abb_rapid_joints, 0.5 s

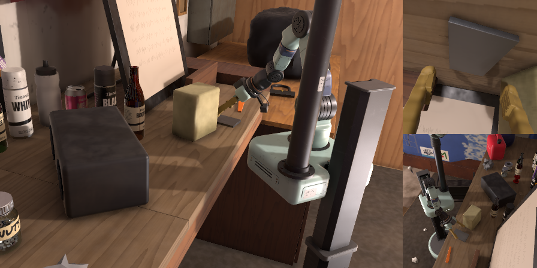R joints 2 15 137 111 28 -141, 396 86 53, 58 41 -70, -58 81 0, 90. Torso joints 836. Camera -681 726 517, 81 -42 -42, -43 -90 7
MoveAbsJ [1.8,14.8,137.0,110.9,27.5,-141.5], vmax, fine, tool0;
g_MoveTo 90.0;
Set_torso [836.4];

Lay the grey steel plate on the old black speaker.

MoveAbsJ [1.3,17.7,137.2,117.7,29.0,-148.6], vmax, fine, tool0;
